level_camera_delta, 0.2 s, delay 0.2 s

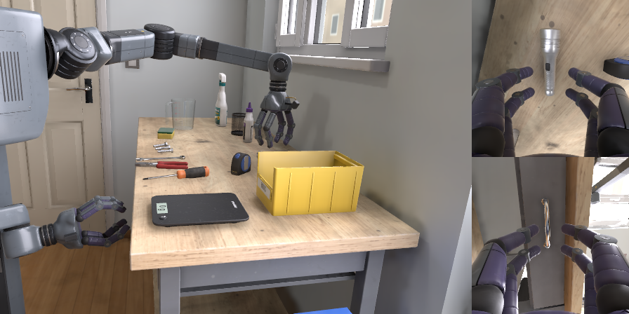R -316 486 1021, 90 -14 42, -13 -99 -3, 39, tips 22 -29 176, 22 29 176, -22 29 176, -22 -29 176. L 150 301 1314, 0 100 0, -74 0 -67, 62, tips 22 41 176, 22 -41 176, -22 -41 176, -22 41 176. Camera 1284, 1 27 96, 100 -5 0

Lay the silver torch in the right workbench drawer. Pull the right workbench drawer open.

R550498520500500500485t500508500i500493500m500493500r500508500 L501548500500498500485t500492500i500508500m500508500r500492500
